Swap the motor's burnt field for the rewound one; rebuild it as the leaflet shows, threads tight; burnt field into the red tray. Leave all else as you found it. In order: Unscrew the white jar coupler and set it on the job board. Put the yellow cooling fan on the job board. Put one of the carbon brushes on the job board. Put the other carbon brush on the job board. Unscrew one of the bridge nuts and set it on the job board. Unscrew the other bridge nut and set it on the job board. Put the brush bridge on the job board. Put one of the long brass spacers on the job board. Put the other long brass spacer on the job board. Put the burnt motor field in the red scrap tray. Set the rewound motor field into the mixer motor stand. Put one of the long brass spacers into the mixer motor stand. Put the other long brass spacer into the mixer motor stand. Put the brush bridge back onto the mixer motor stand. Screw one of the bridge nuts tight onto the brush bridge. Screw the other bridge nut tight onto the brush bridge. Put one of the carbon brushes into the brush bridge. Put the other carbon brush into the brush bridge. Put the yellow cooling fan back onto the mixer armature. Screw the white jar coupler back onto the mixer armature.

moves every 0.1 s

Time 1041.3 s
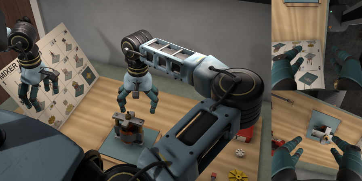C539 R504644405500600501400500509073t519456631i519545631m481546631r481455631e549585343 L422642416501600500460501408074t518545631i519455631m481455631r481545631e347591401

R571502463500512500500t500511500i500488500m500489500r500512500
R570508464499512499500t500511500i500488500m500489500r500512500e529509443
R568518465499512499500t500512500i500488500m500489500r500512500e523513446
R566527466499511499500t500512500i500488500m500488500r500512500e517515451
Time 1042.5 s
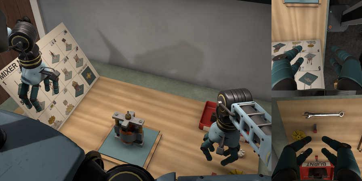C539 R562669376500600500409499542026t519479631i519521631m481521631r481480631e564598300 L423642415501600500460501408074t518545631i519455631m481455631r481545631e347591401

R502501498
hold
hold
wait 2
R498499500
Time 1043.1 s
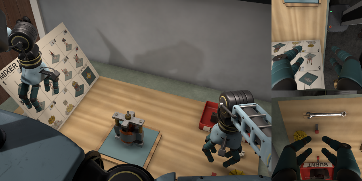C539 R563670375500600500409500542026t519479631i519521631m481521631r481480631e564599300 L422642415501600500460501408074t518545631i519455631m481455631r481545631e347591401

hold
R498499500
hold
hold
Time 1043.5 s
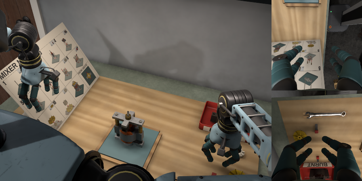C539 R562670376500600500409500542026t519479631i519521631m481521631r481480631e564599300 L422642415501600500460501408074t518545631i519455631m481455631r481545631e347591401

R499512498508500497500
R499526497515500493500
R498536495520499491500
R498538495521499490500
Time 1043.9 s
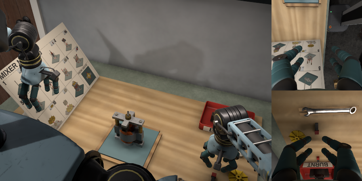C539 R563677375506599513409500542026t519479631i519521631m481521631r481480631e563601295 L422642416501600500460500408074t518545631i519455631m481455631r481545631e347591401

R498533497516499493500
R499524500
R499514501
hold
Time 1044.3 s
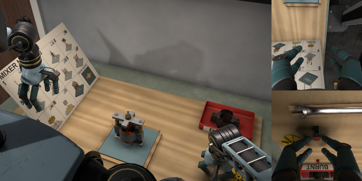C539 R563686376512596526409500541026t519479631i519521631m481521631r481479631e563603291 L422642416501600500460501408074t518545631i519455631m481455631r481545631e347591401

R499502500501500500500
hold
hold
hold
Rt500506500i500495500m500495500r500504500
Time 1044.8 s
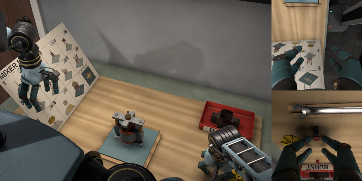C539 R563686376512596527409500541026t518479631i519521631m481521631r481479631e563603291 L422642415501600500460501408074t518545631i519455631m481455631r481545631e347591401

hold
Rt500506500i500494500m500495500r500505500
Rt500506500i500494500m500495500r500505500
Rt500506500i500495500m500495500r500504500
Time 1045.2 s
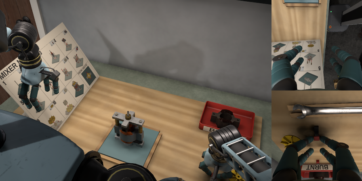C539 R563686376512596527409500541015t518485632i519515631m481515631r481484631e563603291 L422642415501600500460501408074t518545631i519455631m481455631r481545631e347591401

Rt500506500i500494500m500495500r500505500
Rt500501499i500499499m500495500r500504500
Rm500495500r500504500
Rm500495500r500505500
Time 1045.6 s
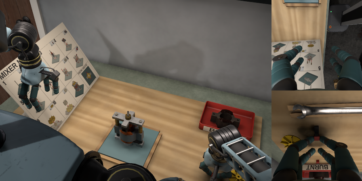C539 R563686376512596527409500541012t518487631i519514631m481510631r481489631e563603291 L422642415501600500460501408074t518545631i519455631m481455631r481545631e347591401

Rm500495500
Ri500500501m500496500r500505500
Rt500503499i500495499m500495498r500504498
Rt500511495i500483493m500484491r500515492
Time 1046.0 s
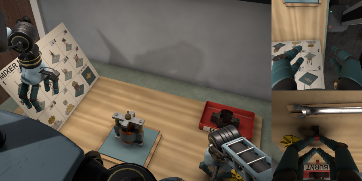C539 R563686376512596527409500541012t518487631i519514631m481506631r481493631e563603291 L422642415501600500460501408074t518545631i519455631m481455631r481545631e347591401

Rt500518491i500473485m500474483r500525484
R500498500t500520490i500470482m500472480r500528481
R500496499t500517492i500474485m500476484r500524485
R498487501t500510496i500483492m500484491r500516492
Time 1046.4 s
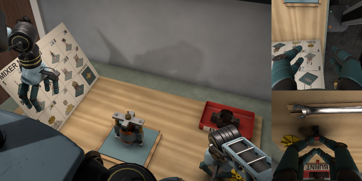C539 R563686376512596527409500541008t518489630i519512630m481504630r481494630e563603291 L422642416501600500460501408074t518545631i519455631m481455631r481545631e347591401

R496476502t500507497i500487494m500488494r500512494
R487468513499500500500
R474467529498500501500e505491531
R460469545498499501500t500510496i500483492m500484491r500515492e503487553
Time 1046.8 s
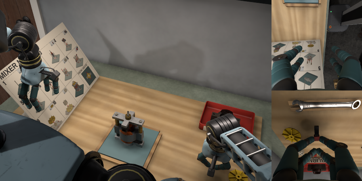C539 R559677380512596526409500542009t518488630i519513630m481505630r481494630e563601293 L422641415501600500460501408074t518545631i519455631m481455631r481545631e347591401

R453473554497499501500t500508497i500486494m500487493r500512494e500484568
R449475558497499501500t500509497i500485494m500486493r500514493
R448475558497499501500t500508497i500487494m500488493r500512494
R447475557498499501500t500511496i500483492m500485491r500515492
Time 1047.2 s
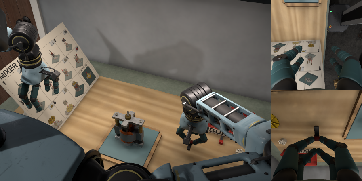C539 R543669399511597522409501541009t518488630i519513630m481505630r481494630e563596317 L422642416500600500460500408074t518545631i519455631m481455631r481545631e347591401

R447475556498499502500t500509497i500485494m500487493r500513494
R446479552t500510496i500483493m500484492r500515492e470489564
R445484546499500501500t500512495i500480491m500482490r500518490
R445490539500500501500t500514493i500477488m500479487r500521487
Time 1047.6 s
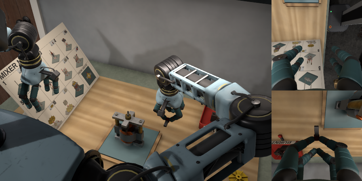C539 R526662417509598519408500540009t518488630i519512631m481505630r481494630e553593339 L422642416500600500460501408074t518545631i519455631m481455631r481545631e347591401

R445495531t500516492i500475486m500476485r500523485
R447498525t500518491i500472483m500474482r500526483
R451500520t500518491i500471482m500473481r500527482
R462500515
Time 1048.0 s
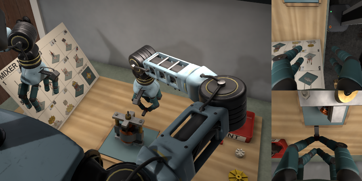C539 R508661427509598519408500540008t518488630i519512630m481504630r481495630e542593352 L422642416501600500460501408074t518545631i519455631m481455631r481545631e347591401

R477500508
Rt500516493i500474486m500476485r500524486
Rt500510496i500483492m500484491r500515492
R501500498t500507497i500487494m500488494r500511494
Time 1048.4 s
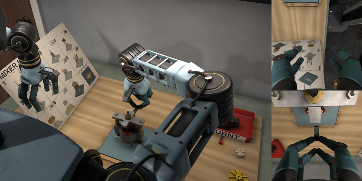C539 R502661430509598520408500540008t518488630i519512630m481505630r481494630e539593356 L422642416501600500460501408074t518545631i519455631m481455631r481545631e347591401

hold
Rr500512494
hold
hold
R502500498
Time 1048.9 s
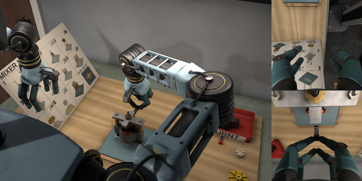C539 R502661430508598520408500540009t518488630i519513630m481505630r481494630e539593356 L422642416501600500460501408074t518545631i519455631m481455631r481545631e347591401

hold
hold
hold
hold
R498499495
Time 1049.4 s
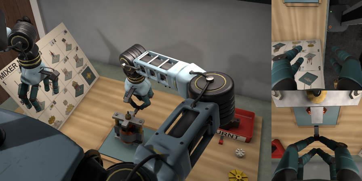C539 R502661429508598520408500540009t518488630i519513630m481505630r481494630e539593355 L422642416501600500460501408074t518545631i519455631m481455631r481545631e347591401

R496499491
R495499489500501500500
R496499491
R497499492
